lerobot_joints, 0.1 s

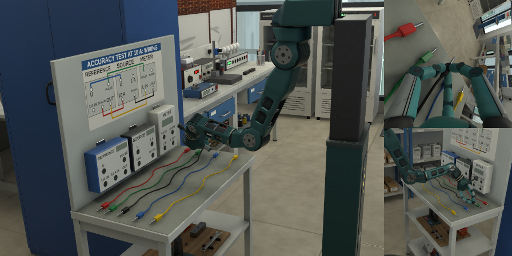R joints 11 17 84 -26 -63 129, 516 -250 850, -7 -83 -56, -88 -22 43, 10, tips 0 -14 151, 10 6 152, -12 7 151. Torso joints 676. Base. Camera -275 1485 1535, 42 -86 -30, -90 -43 -5
{"j1.pos": 10.8, "j2.pos": 16.9, "j3.pos": 84.1, "j4.pos": -25.9, "j5.pos": -63.1, "j6.pos": 129.3, "grip.pos": 7, "thumb_x.pos": 0.0, "thumb_y.pos": -14.2, "thumb_z.pos": 150.6, "index_x.pos": 10.2, "index_y.pos": 5.9, "index_z.pos": 151.7, "middle_x.pos": -12.3, "middle_y.pos": 7.1, "middle_z.pos": 151.2, "t1.pos": 675.6, "forward.pos": 0.0, "left.pos": 0.0, "turn_left.pos": 0.0}

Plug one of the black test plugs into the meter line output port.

{"j1.pos": 11.3, "j2.pos": 17.7, "j3.pos": 88.9, "j4.pos": -18.0, "j5.pos": -71.8, "j6.pos": 117.2, "grip.pos": 9, "thumb_x.pos": 0.0, "thumb_y.pos": 10.4, "thumb_z.pos": 134.8, "index_x.pos": 9.9, "index_y.pos": 5.8, "index_z.pos": 151.5, "middle_x.pos": 19.5, "middle_y.pos": -10.8, "middle_z.pos": 125.3, "t1.pos": 675.7, "forward.pos": 0.0, "left.pos": 0.0, "turn_left.pos": 0.0}
